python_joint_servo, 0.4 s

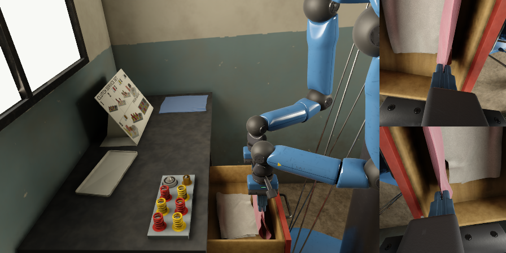R joints -34 -13 108 0 -94 -56, 306 -64 792, 0 0 -100, 100 0 0, 2. L joints -25 -17 111 0 -94 -65, 305 111 792, 0 0 -100, -100 0 0, 2. Torso joints 725. Base. Camera 420 892 1545, 12 -87 -48, -99 -8 -9
right.servo_j([-0.594, -0.233, 1.882, -0.003, -1.646, -0.976])
right.gripper.move(0.002)
left.servo_j([-0.434, -0.296, 1.934, 0.001, -1.640, -1.137])
left.gripper.move(0.002)
torso.move(0.725)
base.move(0.000, 0.000, 0.000)

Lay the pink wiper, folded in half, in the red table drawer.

right.servo_j([-0.547, -0.172, 1.778, -0.003, -1.603, -1.022])
right.gripper.move(0.000)
left.servo_j([-0.395, -0.229, 1.830, 0.000, -1.602, -1.175])
left.gripper.move(0.000)
